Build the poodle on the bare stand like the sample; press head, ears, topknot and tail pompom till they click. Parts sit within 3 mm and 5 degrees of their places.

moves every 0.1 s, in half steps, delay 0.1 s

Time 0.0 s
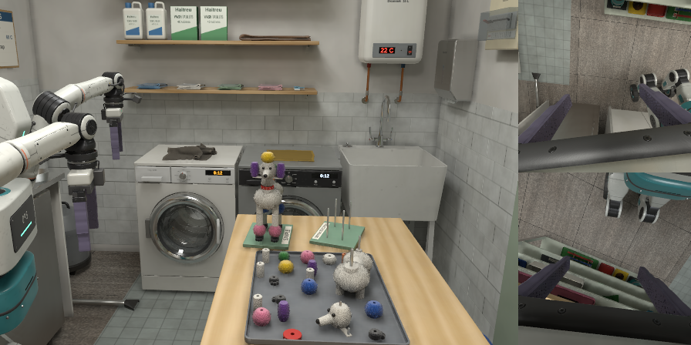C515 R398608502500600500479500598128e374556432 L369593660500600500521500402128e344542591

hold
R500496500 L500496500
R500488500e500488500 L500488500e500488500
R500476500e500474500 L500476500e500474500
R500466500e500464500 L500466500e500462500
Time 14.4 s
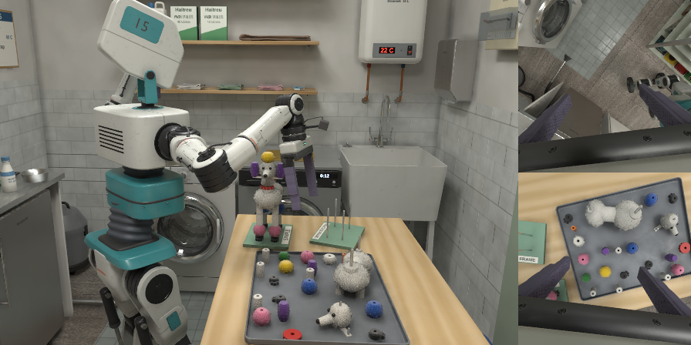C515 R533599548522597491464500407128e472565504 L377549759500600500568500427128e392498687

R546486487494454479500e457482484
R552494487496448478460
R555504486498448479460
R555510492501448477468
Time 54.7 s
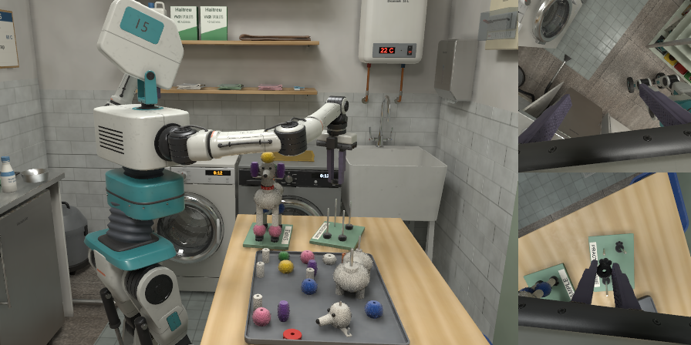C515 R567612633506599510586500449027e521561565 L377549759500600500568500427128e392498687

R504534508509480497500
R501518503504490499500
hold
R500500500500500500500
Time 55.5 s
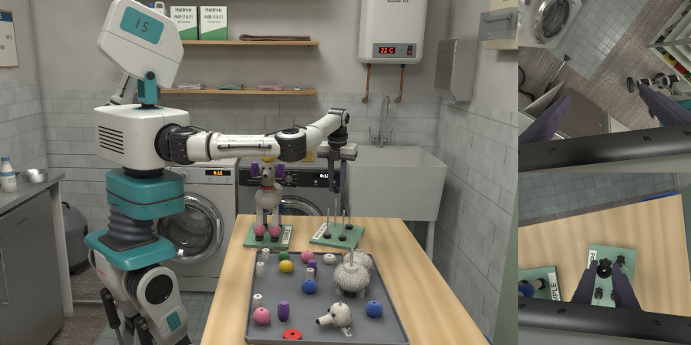C515 R568619635507599516592500461027e521564563 L377549759500600500568500427128e392498687

R500530500
R500524500
R500522500
R500522500
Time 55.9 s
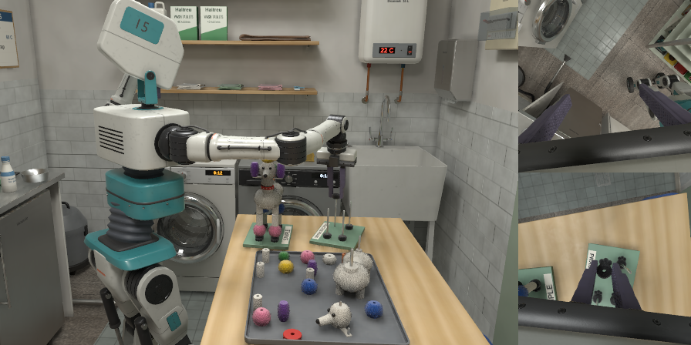C515 R568625635507598516593499463027e521566562 L377549759500600500568500427128e392498687

R498536499
R498548499499500502500
R498566499
R500576500e499516502
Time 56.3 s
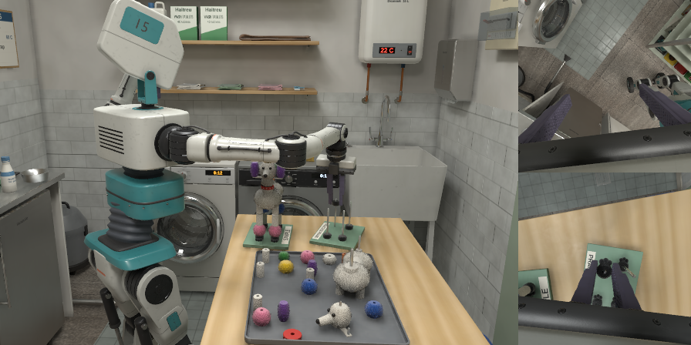C515 R568633635507598516593500463027e521569562 L377549759500600500568500427128e392498687

R500572500e497518501
R500560500e499520504
R498546499
R500530500
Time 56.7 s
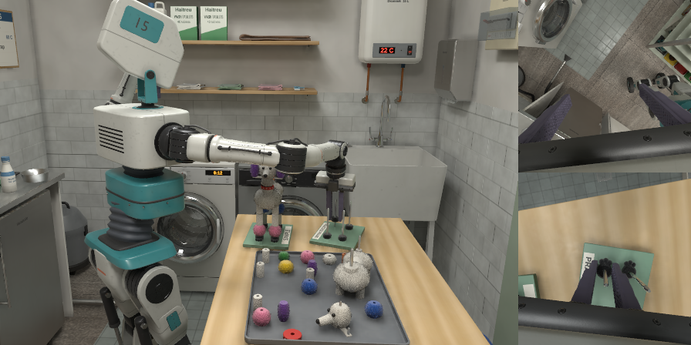C515 R568648635507598516593500463027e521573562 L378549759500600500568500427128e392498687

R500514500
hold
hold
hold
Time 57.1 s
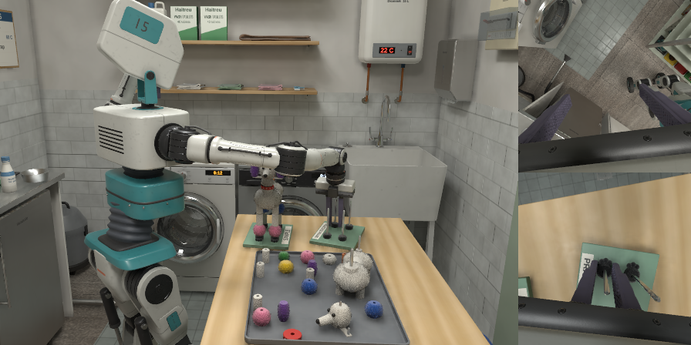C515 R568650635507598516593500463027e521574563 L377549759500600500568500427128e392498687

R500502500500500500510
R500500500
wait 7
R500498500
R500486500
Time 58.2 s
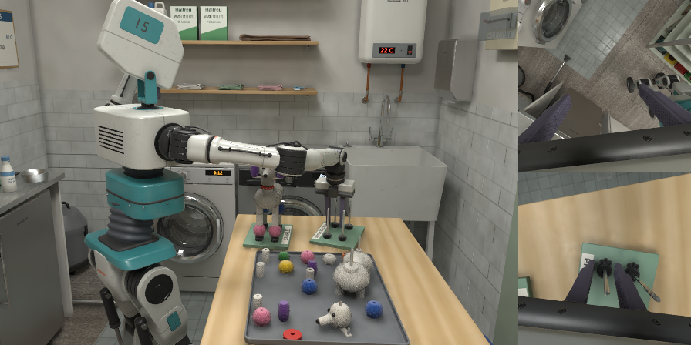C515 R568650635507598516593500463037e521574563 L377549759500600500568500427128e392498687

R500464500
R500438500
R500416500
R498410499
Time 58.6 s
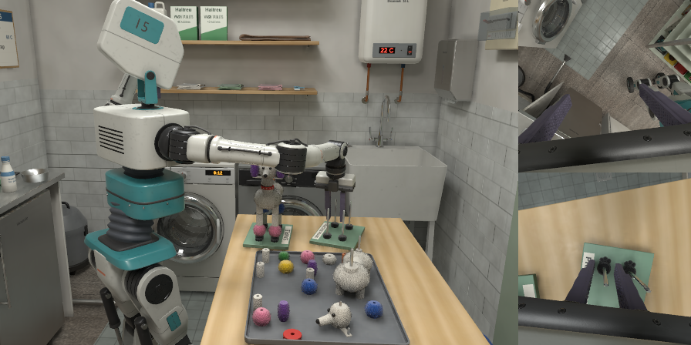C515 R568641635507598516593500463037e521570562 L377549759500600500568500427128e392498687

R498414499
R495430490495496503514
R488448477488490505500
R477462453481484507500
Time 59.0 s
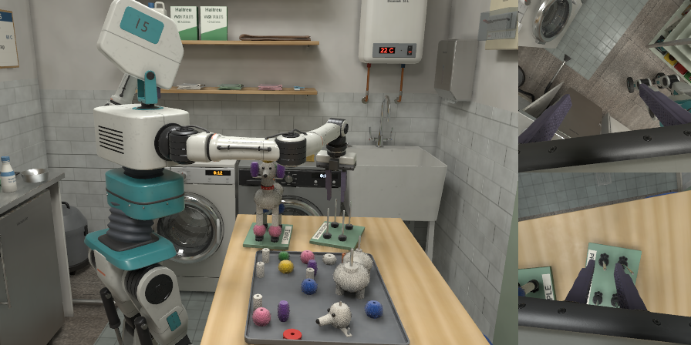C515 R567623633505599514594500465038e521564562 L377549759500600500568500427128e392498687

R463470425474476509500
R453478402470472508500
R451490388471468506500e484486445
R455504381475466505500e476498428
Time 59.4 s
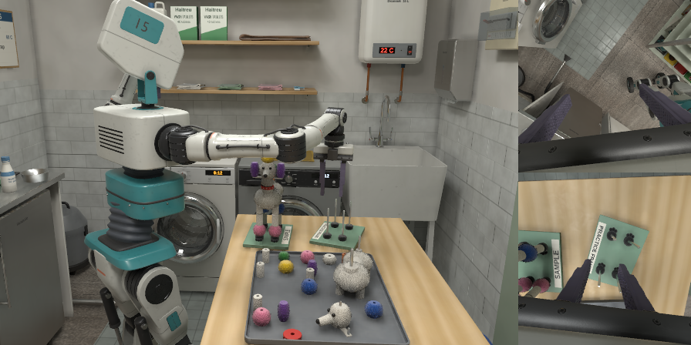C515 R559617616500600496598499482051e519561554 L378549759500600500568500427128e392498687

R462518381482466503500e466510414
R465532384493466502500
R463542390504464501500
R458546399515464505500
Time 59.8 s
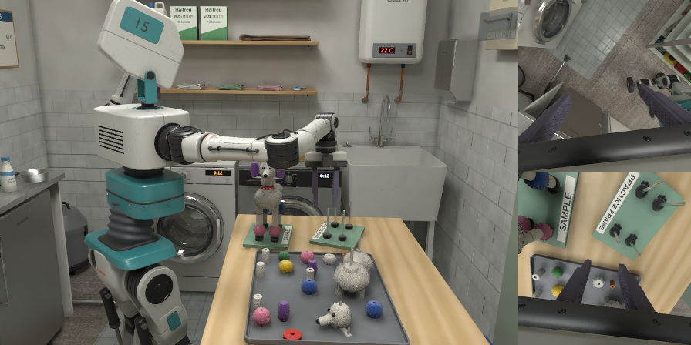C515 R550622591502599487600499509051e509565532 L378549759500600500568500427128e392498687

R450548405523464507500
R448548417527468508500
R454546433529472509500
R464542453524476510500
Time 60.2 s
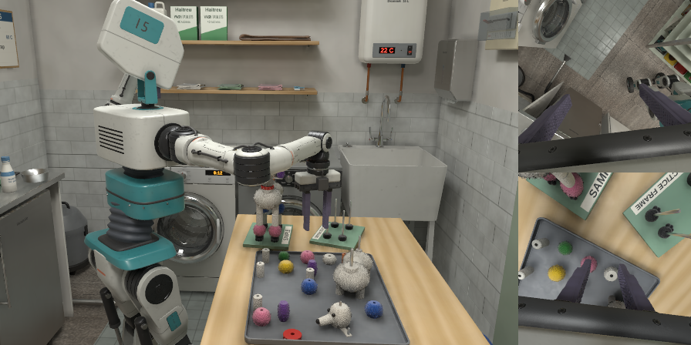C515 R540633571499600505594500534051e487567512 L377549759500600500568500427128e392498687

R477536472517482507500e462508480
R490526486509490505500e482508490
R497512495503496503500e498504499
R498502499
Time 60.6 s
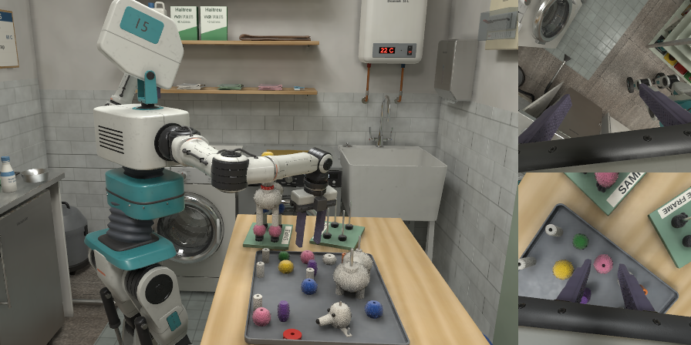C515 R536639566493599516590499544051e482568509 L377549759500600500568500427128e392498687

hold
hold
R500516500
R499534502
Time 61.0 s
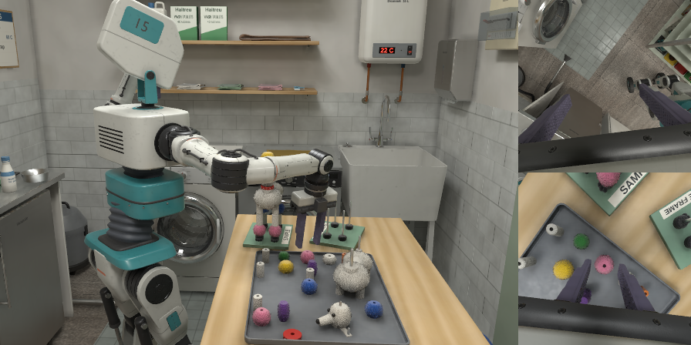C515 R536640566493599515590500544051e482568509 L377549759500600500568500427128e392498687

R499544502
R500546500
R500538500
R500526500
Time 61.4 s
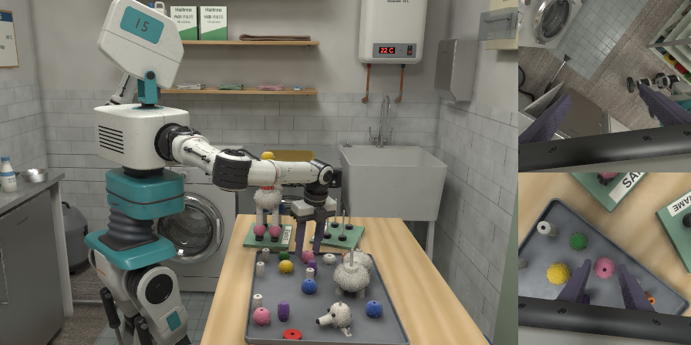C515 R535649566492599515590500544051e483568509 L377549759500600500568500427128e392498687

R500512500
hold
hold
R500500500502502501475
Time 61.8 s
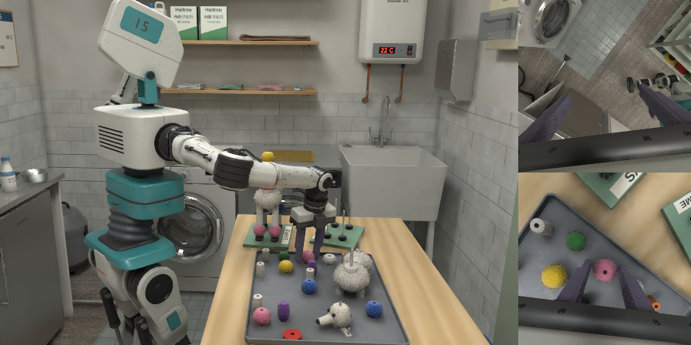C515 R535652566492599515590500544051e484568510 L377549759500600500568500427128e392498687

hold
R500500500500500500500
hold
hold
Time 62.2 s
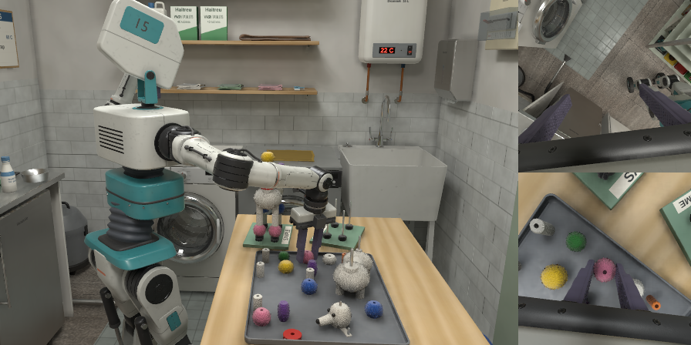C515 R535652566492598516590500544036e483568509 L377549759500600500568500427128e392498687

hold
hold
hold
hold
hold
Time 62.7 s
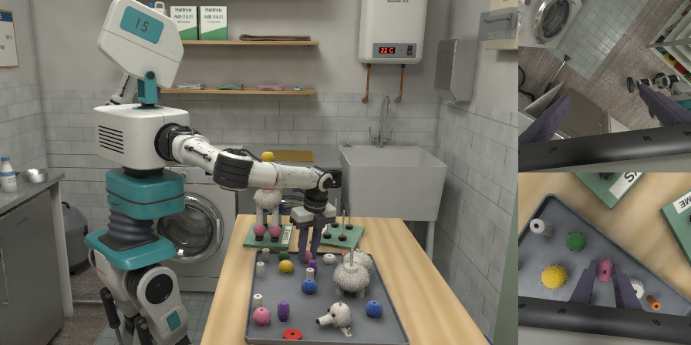C515 R535652566492598516590500544029e483568509 L377549759500600500568500427128e392498687

R500474500
R502448501
R503438505503502503500e496508499
R508440515507506504500
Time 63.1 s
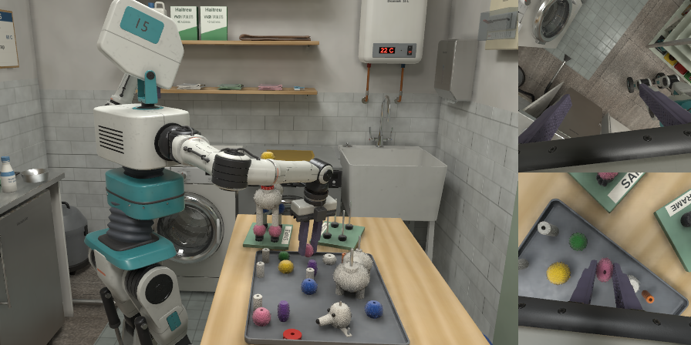C515 R536643566492598517590500543029e482568509 L377549759500600500568500427128e392498687

R524446537517512507500
R540450561526520510500
R558446583534526513500
R568442597534530511500
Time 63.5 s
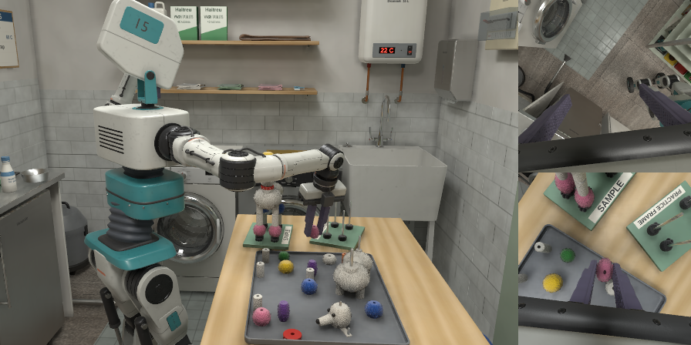C515 R544631579488593535595500530029e489568513 L377549759500600500568500427128e392498687

R573440600527534506500
R576438599518536502500
R576442597505534497500
R577450595494534498500
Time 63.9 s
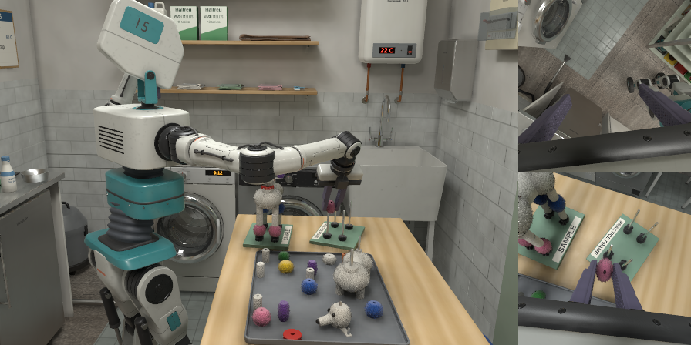C515 R560618600497587549600501505029e501566524 L377549759500600500568500427128e392498687

R575470597481536500500e571474594
R570492597470536501500e572466617
R560512590466534502500e563466628
R548522576467530504500
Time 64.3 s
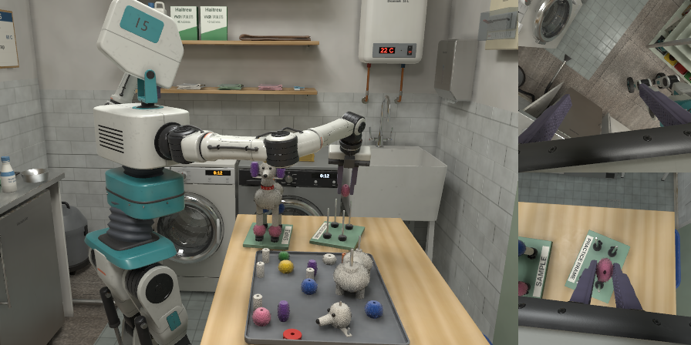C515 R575615621505595532598502479029e517560548 L378549759500600500568500427128e392498687

R532526552474522504500
R520528529480514502500
R510518509489508501500
hold
